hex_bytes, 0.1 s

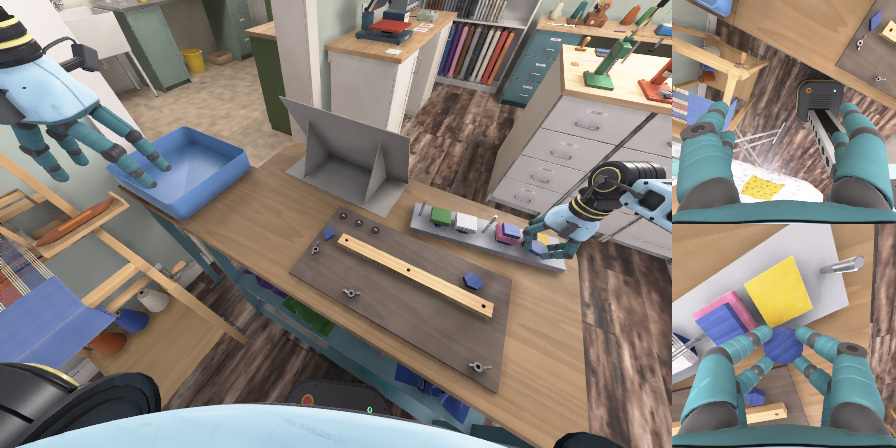R 519 499 323, 0 100 0, 68 0 -73, 22, tips 20 -19 130, 19 19 130, -19 18 130, -19 -19 130. L -324 212 270, 0 100 0, 99 0 -11, 112, tips 19 66 131, 19 -66 131, -19 -66 131, -19 66 131. Base. Camera 575, 0 78 62, 100 0 0

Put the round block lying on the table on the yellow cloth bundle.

86D7DA7E37FF7FA964F00800800800800800800800800800800800800800800800800800800000800800800800800800800800800800800800800800800
